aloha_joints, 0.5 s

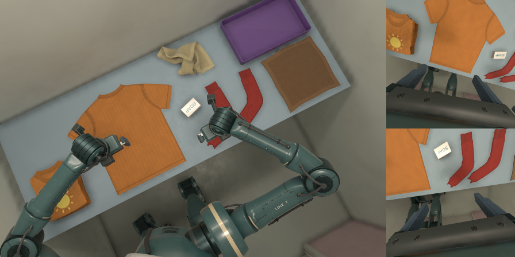R joints 0 114 15 119 119 -91 32, 333 -364 1096, 0 0 -100, 0 -100 0, 110. L joints 117 7 -92 76 -64 98 -110, 446 -26 1137, 0 0 -100, 0 -100 0, 110. Torso joints 383. Base. Camera 272 -229 2061, 11 -7 -99, -52 -86 0
[2.042, 0.121, -1.608, 1.321, -1.120, 1.703, -1.919, 1.00, 0.007, 1.997, 0.264, 2.073, 2.072, -1.585, 0.561, 1.00, 0.383, 0.000, 0.000, 0.000]

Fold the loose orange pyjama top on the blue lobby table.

[2.045, 0.126, -1.606, 1.332, -1.119, 1.702, -1.913, 1.00, 0.017, 1.995, 0.262, 2.079, 2.073, -1.590, 0.566, 1.00, 0.383, 0.084, -0.025, -0.069]
